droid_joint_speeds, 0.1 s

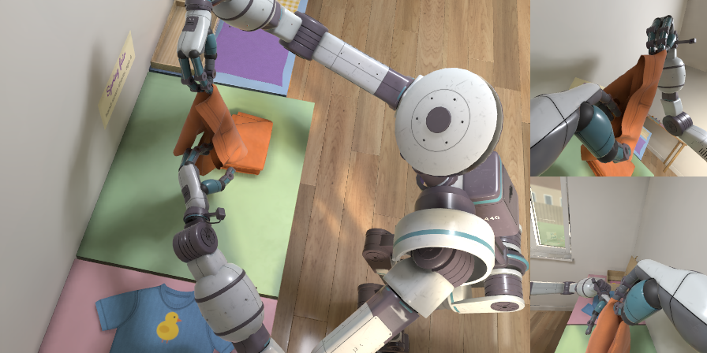R joints 126 26 -41 76 116 -92 -3, 730 -24 1280, -33 36 -87, 31 91 26, 0, tips 22 54 150, 31 70 154, 6 69 152. L joints 83 45 -31 109 117 -50 24, 691 47 1060, -38 -87 -32, -84 47 -27, 64, tips 21 -17 153, 30 -101 155, 6 -101 155. Torso joints 284. Base. Camera 481 874 2389, 5 -52 -85, -98 -19 6

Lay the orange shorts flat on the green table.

[0.00, 0.00, 0.00, 0.00, 0.00, 0.00, 0.00, 1.00, 0.000, 0.000, 0.000, 0.000, 0.000, 0.000, 0.000, 0.000, 0.000, 0.00, -0.04, -0.10, 0.08, -0.12, 0.12, 0.08, 0.50, 0.000, 0.047, 0.000, 0.000, -0.018, 0.000, 0.000, 0.000, 0.000, 0.002, 0.000, 0.000, 0.00]
